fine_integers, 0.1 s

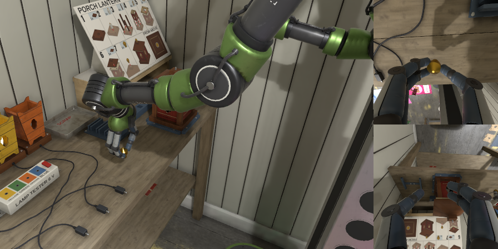R 357 -272 216, 34 5 -94, -15 99 0, 46, tips 0 -32 146, 12 31 146, -12 31 147. L 542 127 63, 0 0 -100, -15 -99 0, 17, tips 0 16 144, 12 -19 146, -12 -18 146. Base. Camera 71 751 668, 33 -77 -55, -90 -43 6
35743,-27249,21611,-2035,27858,408,4558,0,-3190,14570,1151,3078,14647,-1151,3078,14662,54197,12713,6328,-31321,2337,-1,1703,0,1604,14351,1152,-1867,14600,-1151,-1750,14583,0,0,0

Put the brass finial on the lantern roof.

35723,-27245,21621,-2033,27851,421,4552,0,-3183,14574,1151,3035,14640,-1151,3036,14654,54116,11060,7851,-31349,1927,16,240,0,-75,13589,1151,-193,14002,-1151,-290,14069,0,2,0
